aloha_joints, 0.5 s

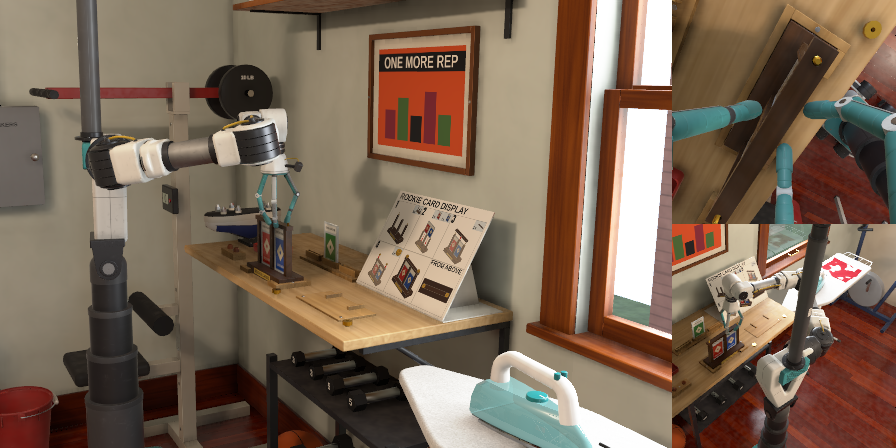R joints 102 35 -88 121 101 -90 -106, 480 -42 175, 3 4 -100, -98 -21 -4, 42, tips 0 -29 199, 23 13 199, -22 13 200. Torso joints 435. Base. Camera -13 -2207 590, 29 94 -19, 96 -30 1
[1.779, 0.619, -1.533, 2.120, 1.758, -1.573, -1.842, 0.24, 0.000, -0.029, 0.199, 0.023, 0.013, 0.199, -0.022, 0.013, 0.200, 0.435, 0.000, 0.000, 0.000]

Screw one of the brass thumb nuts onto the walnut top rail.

[1.863, 0.778, -1.500, 2.185, 1.872, -1.646, -1.792, 0.20, 0.000, -0.023, 0.199, 0.021, 0.012, 0.199, -0.021, 0.012, 0.199, 0.435, 0.000, 0.000, 0.000]
